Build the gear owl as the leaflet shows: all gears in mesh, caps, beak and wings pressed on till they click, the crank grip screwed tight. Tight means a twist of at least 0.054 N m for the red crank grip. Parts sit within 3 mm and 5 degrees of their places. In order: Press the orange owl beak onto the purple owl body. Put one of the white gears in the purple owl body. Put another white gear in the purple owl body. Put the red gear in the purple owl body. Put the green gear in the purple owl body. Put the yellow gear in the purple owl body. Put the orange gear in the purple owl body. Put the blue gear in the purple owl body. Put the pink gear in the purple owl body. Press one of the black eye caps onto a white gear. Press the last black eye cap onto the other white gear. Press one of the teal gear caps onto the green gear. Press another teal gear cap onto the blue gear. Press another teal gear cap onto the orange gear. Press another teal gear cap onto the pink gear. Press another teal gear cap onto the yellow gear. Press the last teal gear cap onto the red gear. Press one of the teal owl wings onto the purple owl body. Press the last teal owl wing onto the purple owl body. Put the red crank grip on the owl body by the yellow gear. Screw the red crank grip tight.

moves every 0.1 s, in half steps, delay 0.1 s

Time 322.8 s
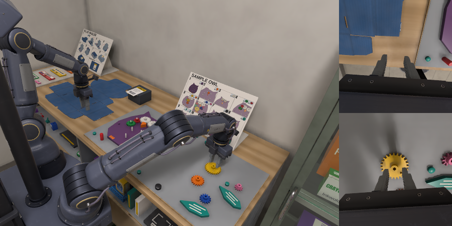C533 R564687439500600501561501421030e510601388 L396673519500600500574500433039e360569466

R498498502
hold
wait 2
R498514500498500500500
R498530500
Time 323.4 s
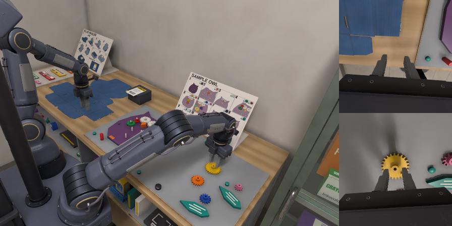C533 R564687440500600501561501421030e510601389 L396673519500600500574500433039e360569466

R498532500
R498520500
R498508500
hold
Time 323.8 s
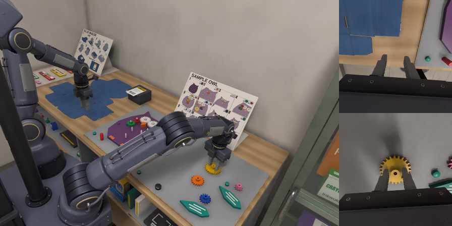C533 R564693440500600500561500421030e511604390 L396673519500600500574500433039e360569466

hold
R498498498500500500470
hold
hold
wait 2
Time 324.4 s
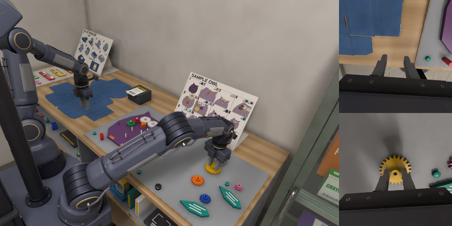C533 R564693440500600500561500421020e511604390 L396673519500600500574500433039e360569466

hold
R498496500
R498486500
R498474500500498500500
R494456503500492500500
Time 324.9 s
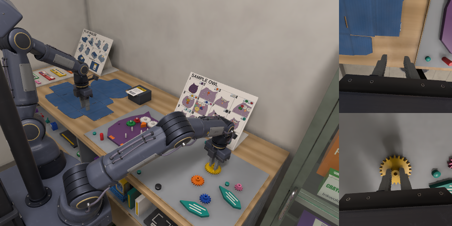C533 R564692440500600500561500421018e511604390 L396673519500600500574500433039e360569466

R481442508500484500500
R455436523500476500500
R431446539500472500500
R414466549500470500500
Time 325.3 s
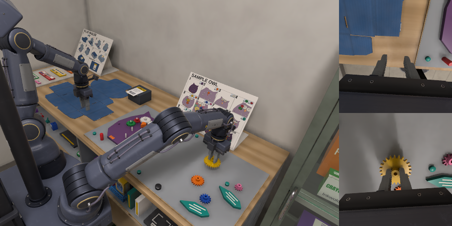C533 R560682442500600500569500428018e508598389 L396673519500600500574500433039e360569466

R408484552500470500500
R403494554500468500500
R405498554500468500500e484488516
R405498554500470500500
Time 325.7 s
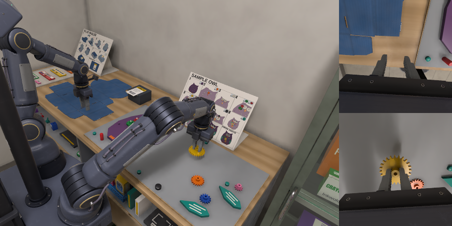C533 R542678453500600500583500445018e501592391 L396673519500600500574500433039e360569466

R403500556500470500500
R405498554500470500500
R405498554500468502500
R405498554500468502500
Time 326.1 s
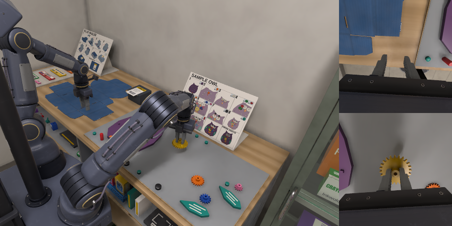C533 R522678465501600500593499464018e498590396 L396673519500600500574500433039e360569466

R406500552500470500500
R404500552500470500500
R406498552502470500500
R408498552502470500500
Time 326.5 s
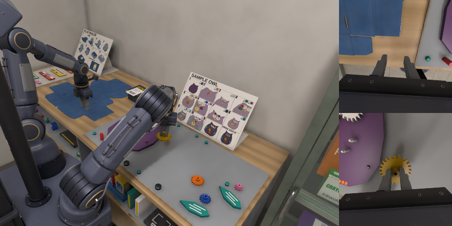C533 R502678476500600500599500486018e493590404 L396673519500600500574500433039e360569466

R405498554500468500500
R405498554500468500500e476518556
R405498556500468500500e474520555
R405500554502470500500e470522557
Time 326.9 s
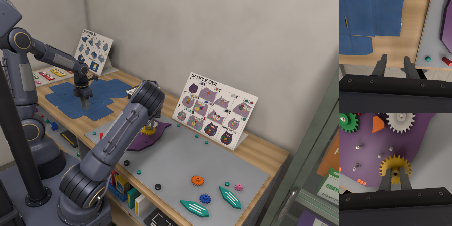C533 R483678487500600500600500508018e488592414 L396673519500600500574500433039e360569466

R408502550502470500500
R429512538500476500500
R455522525500482500500
R479522512
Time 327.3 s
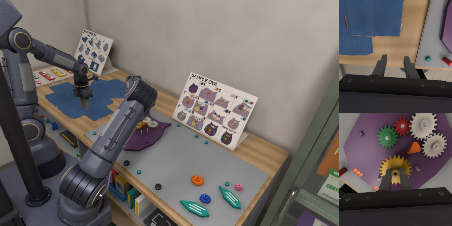C533 R465679498500600500596500529018e481596425 L396673519500600500574500433039e360569466

R494512501502496502500
hold
hold
hold
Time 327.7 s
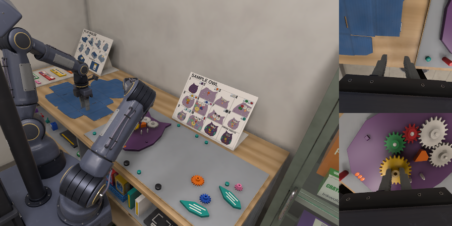C533 R462682499500600500594500533018e480598427 L396673519500600500574500433039e360569466

hold
R500498498500500498500
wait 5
R501500494
hold
